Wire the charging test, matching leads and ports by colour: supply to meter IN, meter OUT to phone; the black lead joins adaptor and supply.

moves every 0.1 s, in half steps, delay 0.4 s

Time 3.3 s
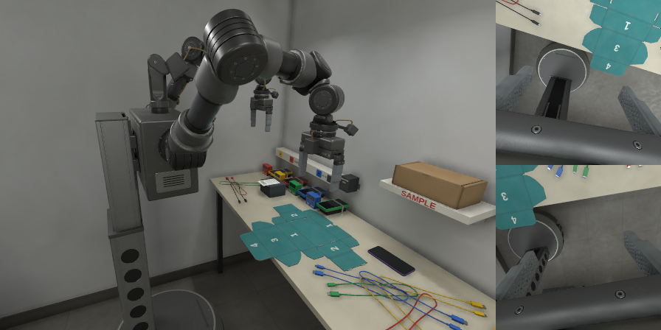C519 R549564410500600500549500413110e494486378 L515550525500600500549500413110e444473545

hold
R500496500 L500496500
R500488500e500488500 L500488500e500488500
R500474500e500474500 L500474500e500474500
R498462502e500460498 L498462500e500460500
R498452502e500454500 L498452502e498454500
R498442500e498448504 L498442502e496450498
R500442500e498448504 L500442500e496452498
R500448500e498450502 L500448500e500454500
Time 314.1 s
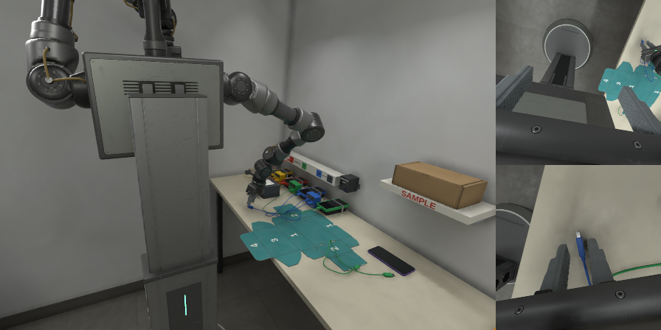C519 R507655551474595517556501583024e568547519 L423505505500600500590500543110e370418460

hold
R500500500500500500480
hold
hold
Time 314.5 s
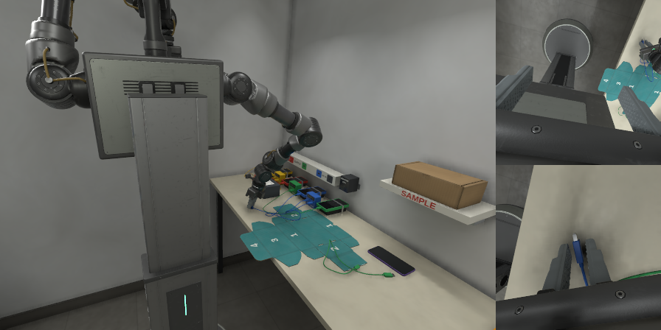C519 R507660551474595517556501583020e566551518 L423505505500600500590500543110e370418460

hold
R500496500
R500486500500502500500
R500472498500504500500
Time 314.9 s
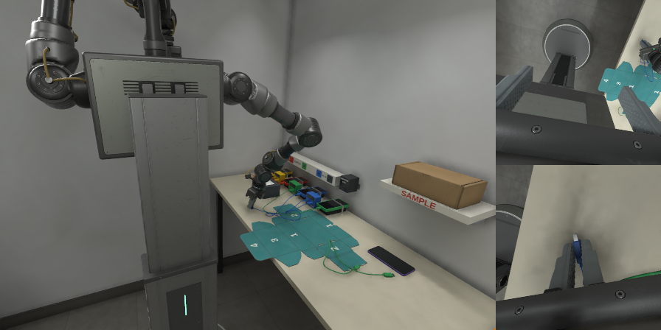C519 R507660551474595517556501583008e566551518 L423505505500600500590500543110e370418460

R500464496500512500500
R503462492500520500500
R503476488500530500500
R504490484500534500500
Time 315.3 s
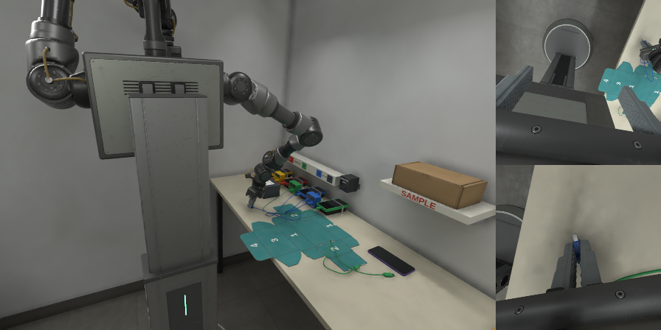C519 R507658552474595517557501582007e567550518 L423505505500600500590500543110e370418460

R504506486500532500500
R503516490500524500500
R501526494500514498500
R500530496
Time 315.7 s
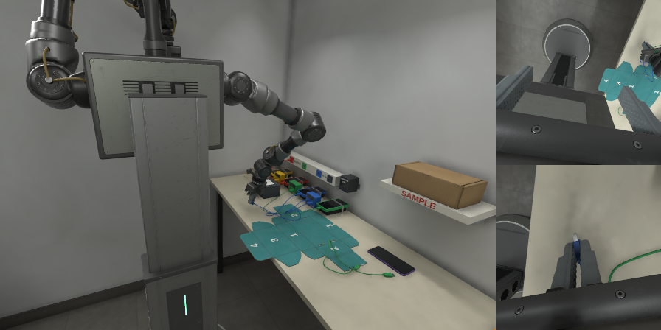C519 R508653550477595521569501572007e569545518 L423505505500600500590500543110e370418460

R500528498500502500500
R500520500
hold
hold
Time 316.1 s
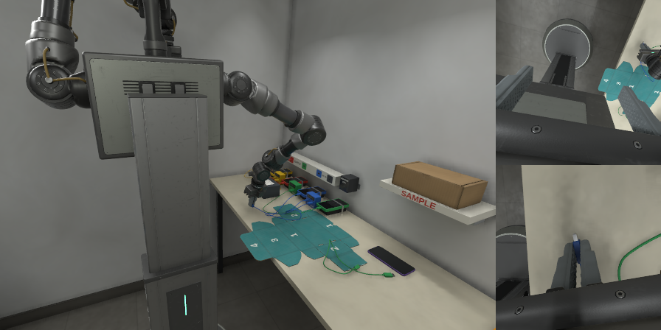C519 R508656548481595524579500562007e569548515 L423505505500600500590500543110e370418460

hold
R500500500491500513500
R500500500481500526500
R502496502474500533500
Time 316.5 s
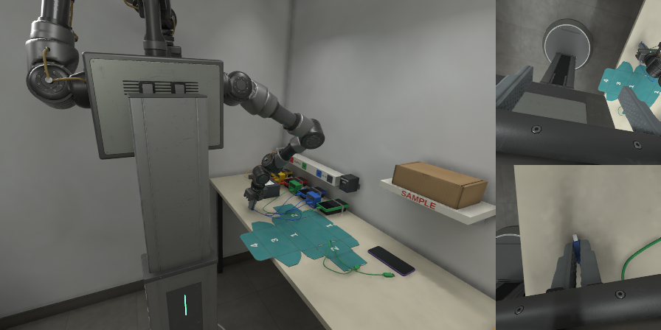C519 R508659548481595524579500561007e568551513 L423505505500600500590500543110e370418460

R500494500474500533500
R500494500474500533500
R500494498474500533500
R498494500474500535500
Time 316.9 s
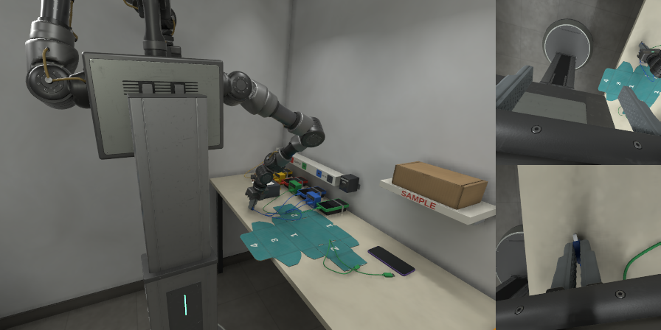C519 R508659548471594516578514561007e568550515 L423505505500600500590500543110e370418460

R498494498474500535500
R498496500474500533500
R498498498474500533500
R498500498474500533500
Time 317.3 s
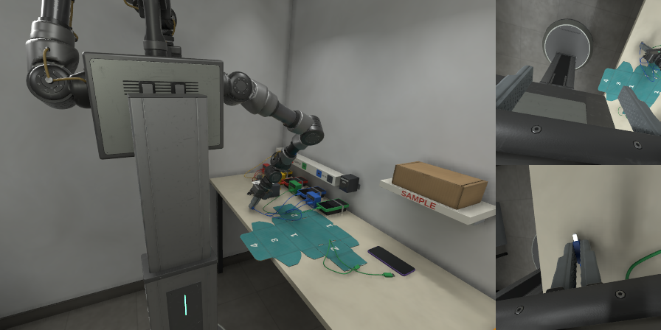C519 R508658548450587500572541556007e568548517 L423505505500600500590500543110e370418460

R498500500474500531517
R498498502483500522500
hold
hold
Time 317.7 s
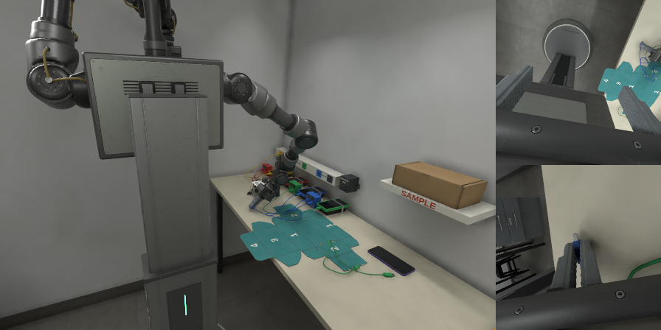C519 R508658548432572486560566546007e563553520 L423505505500600500590500543110e370418460

R504504500502498496500
R504500500510498485500
R504492500519500472500
R504484500526500465500e561436462
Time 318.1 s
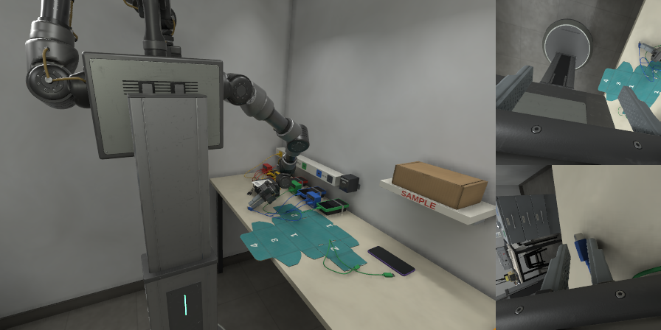C519 R507657548423560480550577539023e556559526 L423505505500600500590500543110e370418460

R500476500528500465500
R498474500528500467500
R498476500526502467500
R500478502526502467500
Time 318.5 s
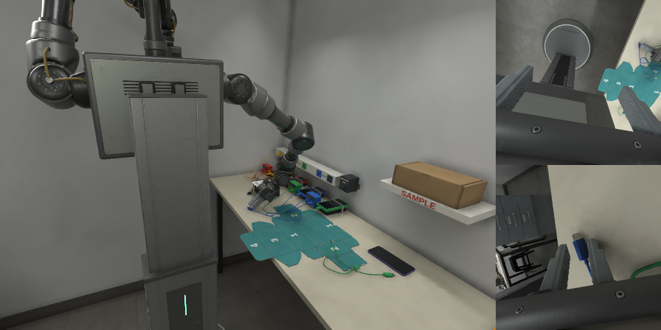C519 R508656548430570484558568545024e561556522 L423505505500600500590500543110e370418460

R500480502526500467500
R502480500526500467500
R500480500526500467500
R500478500528500465500
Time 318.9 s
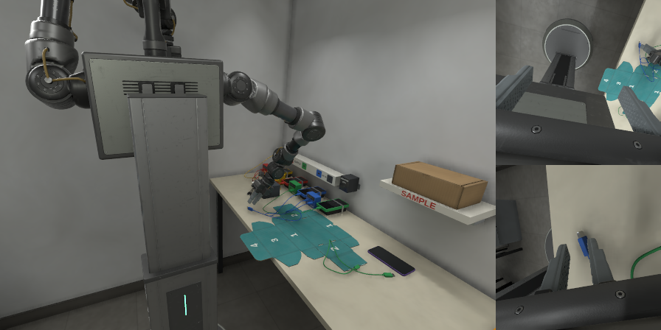C519 R508652548449586499571543555024e569544519 L423505504500600500590500543110e370418460

R500480498526500467500
R500488500517500478500
hold
R502500502
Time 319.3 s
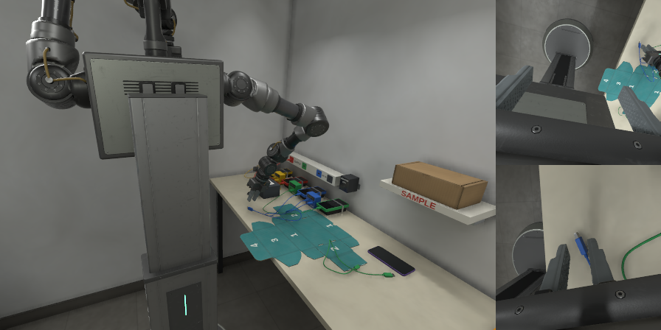C519 R508648548469594515578516560024e571539518 L423505505500600500590500543110e370418460

hold
hold
hold
hold
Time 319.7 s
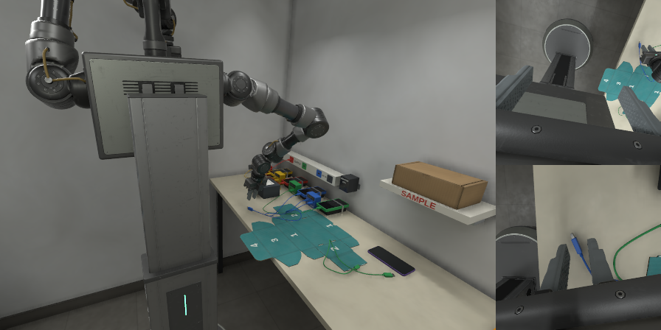C519 R508646548481595524579500561024e571540517 L423505505500600500590500543110e370418460

R500502500
hold
hold
hold
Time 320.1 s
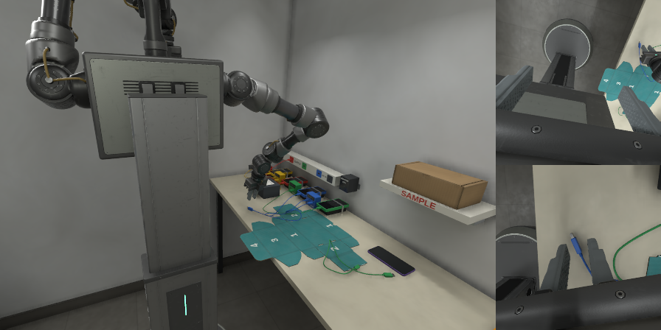C519 R508646548481595524579500561024e571540517 L423505505500600500590500543110e370418460

hold
R498508496500494500500
R497520494500486500500
R497538490500478500500
R495548487500474500500
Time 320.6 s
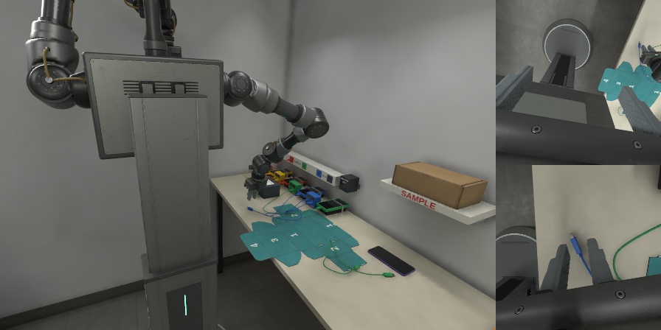C519 R508646548481595524579500561024e571540517 L423505505500600500590500543110e370418460

R497550490500478500500
R499546494500484500500
R498534496
R500520498
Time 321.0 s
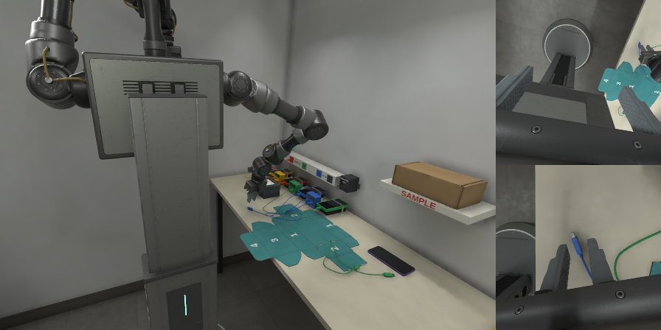C519 R508650547479595523574500568024e571543516 L423505505500600500590500543110e370418460

R498508500
R500502500
hold
R500500500500500500476
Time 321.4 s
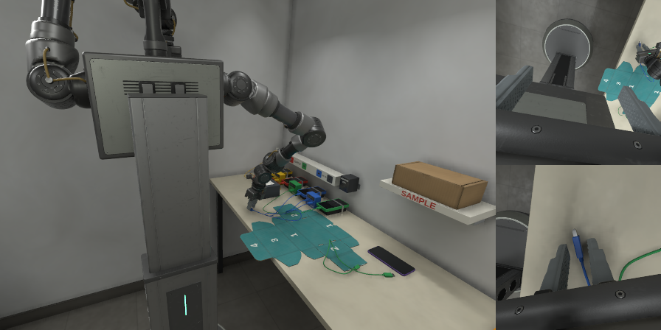C519 R507659546477595520565500576024e568550513 L423505505500600500590500543110e370418460

R500500500
hold
hold
hold
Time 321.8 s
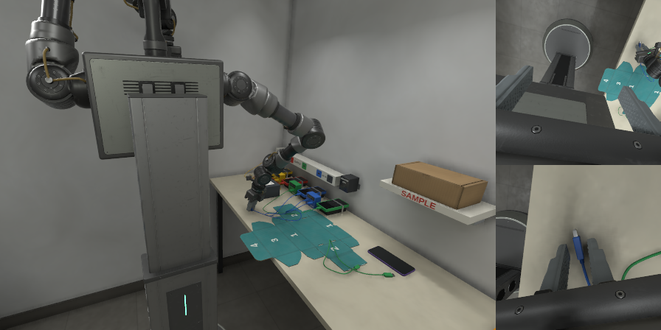C519 R507660545477595520565500576024e568551513 L423505505500600500590500543110e370418460

hold
R500498502
R495492511
R487486527
R475482547500504500500
R464482566500508500500
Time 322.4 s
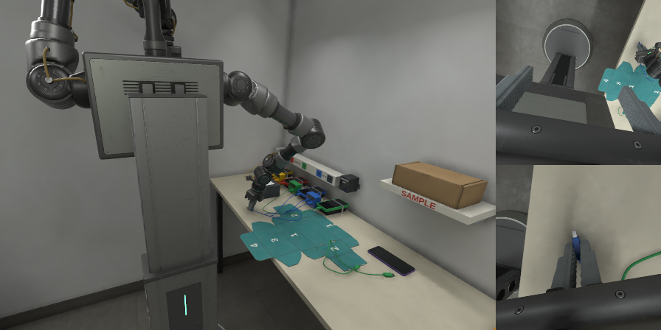C519 R507660545476595520565500576007e568551513 L423505505500600500590500543110e370418460

R457488578500510500500
R457496582498512500500
R459500582498514500500
R459500582500514500500
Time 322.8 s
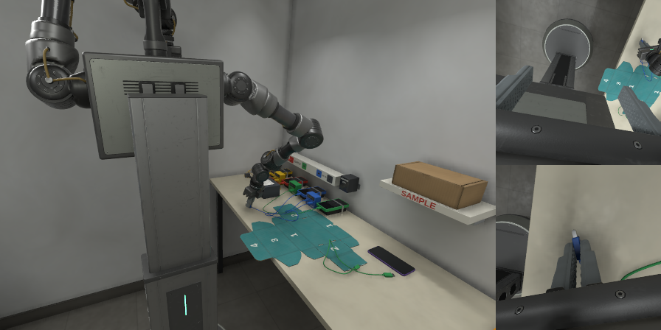C519 R505658550477595520566500575007e567551515 L423505505500600500590500543110e370418460

R457500580500514500500
R457500580500514500500
R459500580500514498500
R459502580500514498500
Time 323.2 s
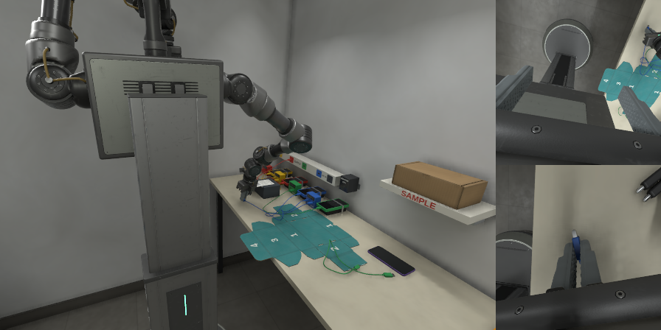C519 R496657568478595522573501569007e559559522 L423505505500600500590500543110e370418460

R462504574500512500500
R467506565502508500500
R474510551502504500500
R479512540
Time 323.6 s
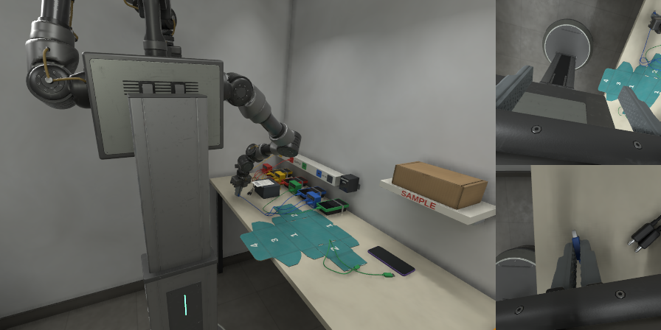C519 R487657583481595524579500562007e548566529 L423505505500600500590500543110e370418460

R485512527
R490508517
R495504508
hold
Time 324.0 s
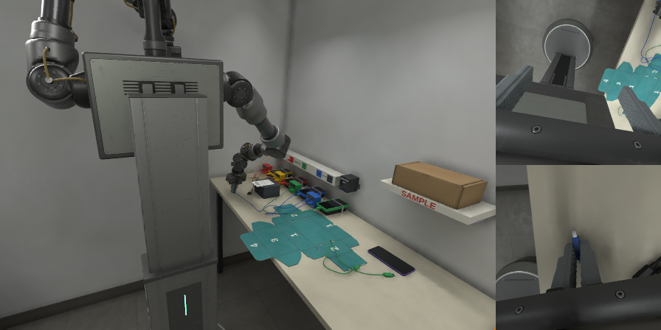C519 R482658595482595525582500558007e537571536 L423505505500600500590500543110e370418460

hold
hold
R500500500
R500500500500502500525
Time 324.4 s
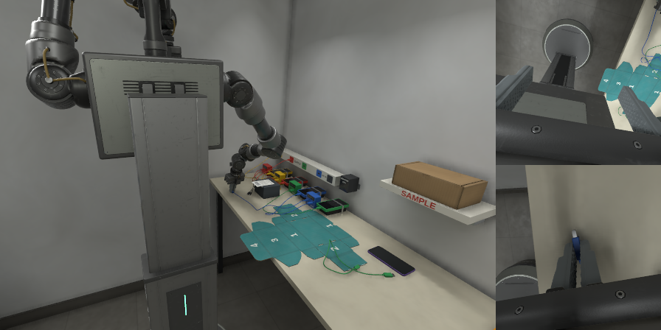C519 R479660599482595525582500558007e532572538 L423505505500600500590500543110e370418460

hold
hold
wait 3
R500494500
R500482500
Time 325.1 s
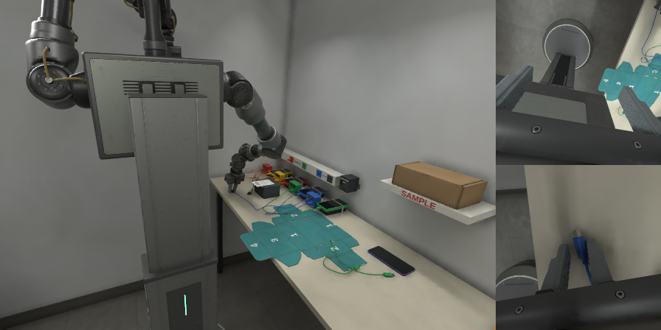C519 R479660599482595525582500557023e532572538 L423505505500600500590500543110e370418460

R500466500
R498448500
R498444500e519474514
R500454500
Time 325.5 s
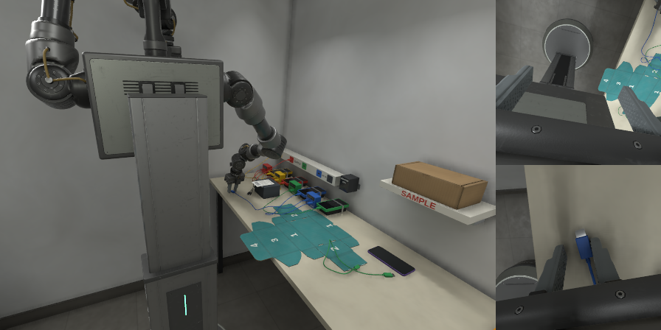C519 R479660599482595525582500557032e533572538 L423505505500600500590500543110e370418460

R500472500
hold
hold
hold
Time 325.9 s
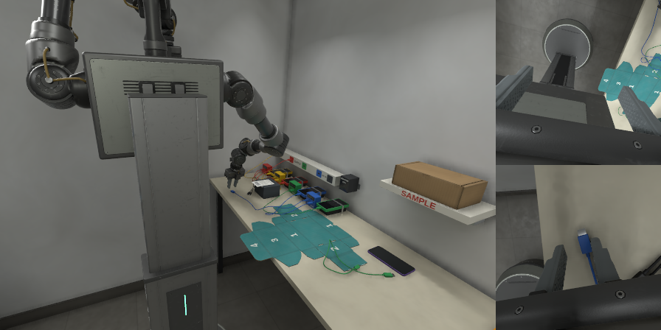C519 R479651599482595526582500557032e536569539 L423505505500600500590500543110e370418460

hold
R502512500500496500492
R504526500500494500500
R508544499500492500500
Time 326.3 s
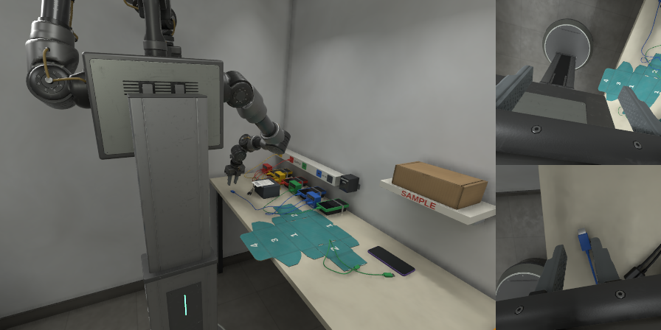C519 R479648599482595525582500557032e537567540 L423505505500600500590500543110e370418460

R510552501500492500500
R508550501500492498500
R504538500
R500524500
R500516498
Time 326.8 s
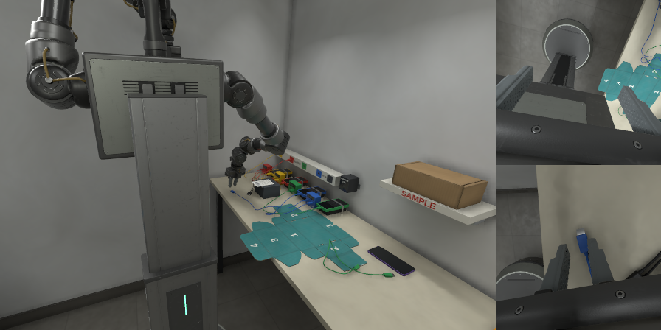C519 R480652599481595525580500560024e536568540 L423505505500600500590500543110e370418460

hold
R500502500
hold
R500502500500500500476
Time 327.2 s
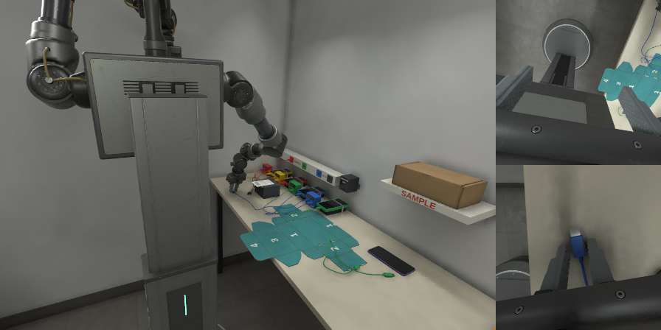C519 R481660599481595524578500563024e533570539 L423505505500600500590500543110e370418460

hold
hold
hold
hold
hold
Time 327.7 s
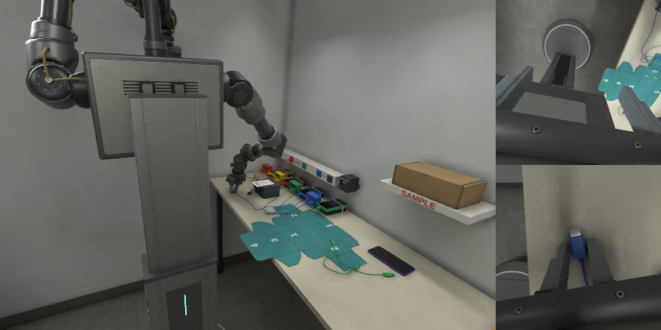C519 R481661599481595524578500563024e533571539 L423505505500600500590500543110e370418460

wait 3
Re495510489
Re492518483
R500498500e494518481
R502480498500502500500e505506489
R507458493500506500500
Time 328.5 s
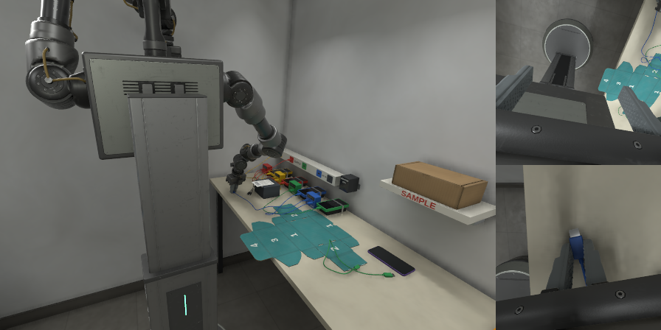C519 R481661599481595524578500563015e533571539 L423505504500600500590500543110e370418460

R528430479500518500500
R551412461500534500500
R577408440500550500500
R593412426500562500500
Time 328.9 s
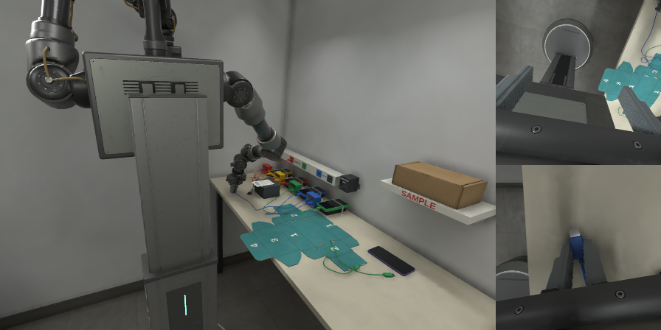C519 R481661599481595524578500563015e532573536 L423505505500600500590500543110e370418460

R601416421500568500500
R601416421498570500500
R603418421498570500500e584388487
R607424425498570500500e579364499
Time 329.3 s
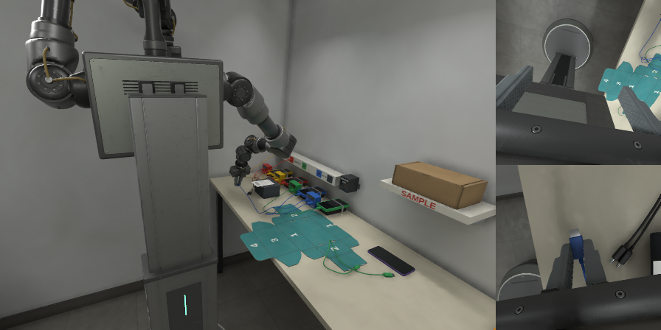C519 R488647594485595527587500549015e545568531 L423505505500600500590500543110e370418460

R615438444498570500500e568360500
R626456470498572502500e551370496
R637474501500570500500e537394490
R644486524500570500500e525440479
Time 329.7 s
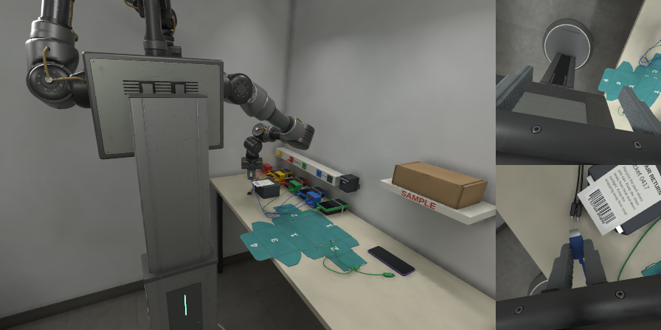C519 R510628577500595531600500501015e562553524 L423505505500600500590500543110e370418460

R649494535500568500500e515484470
R651496535500568500500e509504475
R649498535500564498500e503502490
R645502536500558498500e497496510
